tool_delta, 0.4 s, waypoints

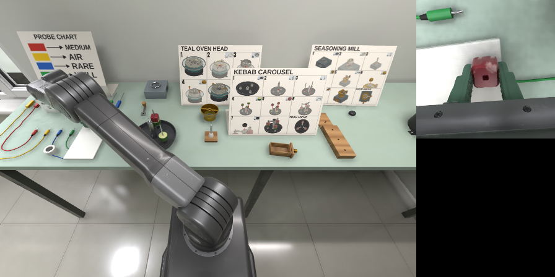R -582 615 616, 0 100 0, 4 0 100, 32. Base. Head 0 50. Camera 1506, 0 77 64, 100 0 0

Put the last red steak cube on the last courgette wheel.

R395477386500500500494 B500500500
